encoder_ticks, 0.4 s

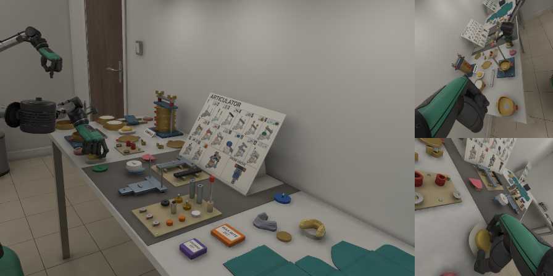R joints 102 49 -96 112 58 -108 120, 509 -237 11, -9 -4 -99, 47 -88 0, 28, tips 16 18 107, 16 77 107, 6 43 69, -10 40 62, -21 40 55. L joints 132 75 -89 99 120 -83 -26, 492 298 262, 0 -1 -100, -57 82 0, 0, tips 21 -44 80, 17 -47 124, 6 -44 74, -10 -40 67, -22 -38 60. Torso joints 154. Base. Camera 119 -1457 513, 58 75 -31, 80 -60 6
3205,2607,955,3327,2705,815,3419,28,16,18,107,16,77,107,6,43,69,-10,40,62,-21,40,55,3547,2905,1032,3170,3409,1104,1748,0,21,-44,80,17,-47,124,6,-44,74,-10,-40,67,-22,-38,60,154,0,0,2048

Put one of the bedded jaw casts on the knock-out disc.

3252,2606,948,3337,2741,803,3406,13,16,24,105,17,70,105,6,43,65,-10,41,57,-21,41,52,3545,2907,1031,3172,3408,1106,1747,0,21,-44,80,17,-48,125,6,-44,74,-10,-40,66,-22,-38,60,155,0,0,2048
